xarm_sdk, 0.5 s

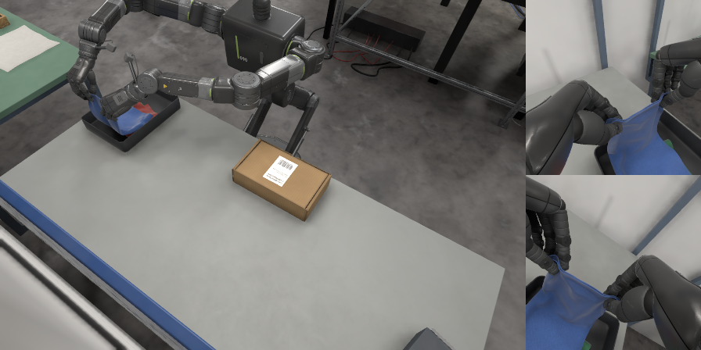R 597 -358 1019, 13 14 -98, 99 5 14, 0, tips 15 39 125, 22 50 126, 2 48 126, -13 47 122, -28 49 109. L 599 -258 1018, -3 -58 -81, -96 25 -14, 0, tips 14 -42 124, 20 -55 126, 3 -51 125, -12 -47 122, -28 -49 110. Base. Camera 1081 671 1883, -51 -31 -80, -55 83 3
right.set_servo_cartesian([597.2, -358.3, 1018.7, 171.9, -7.7, 93.9])
right.set_gripper_position(0)
right.move_thumb(14.7, 39.0, 124.6)
right.move_index(22.3, 50.4, 125.7)
right.move_middle(2.3, 47.9, 126.2)
right.move_ring(-12.9, 47.3, 121.7)
right.move_little(-27.7, 49.1, 109.4)
left.set_servo_cartesian([599.1, -258.2, 1017.5, -170.3, -34.5, -110.1])
left.set_gripper_position(0)
left.move_thumb(14.4, -41.9, 124.4)
left.move_index(19.8, -54.5, 126.5)
left.move_middle(3.4, -51.3, 124.9)
left.move_ring(-12.3, -47.4, 121.8)
left.move_little(-27.8, -49.2, 109.6)
base.move(0.0, 0.0, 0.0)

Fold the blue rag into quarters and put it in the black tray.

right.set_servo_cartesian([597.7, -358.1, 1018.8, 171.7, -7.9, 94.0])
right.move_thumb(19.0, 72.2, 108.3)
right.move_index(19.1, 31.2, 116.9)
right.move_middle(4.8, 37.7, 120.5)
right.move_ring(-12.9, 47.2, 121.7)
left.set_servo_cartesian([599.1, -256.2, 1017.5, -170.3, -34.5, -110.1])
left.move_thumb(19.5, -74.9, 107.0)
left.move_index(19.4, -33.4, 116.7)
left.move_middle(4.5, -42.7, 120.1)
left.move_ring(-12.2, -47.8, 121.7)
left.move_little(-27.7, -49.1, 109.7)
base.move(-0.2, 0.0, 0.0)
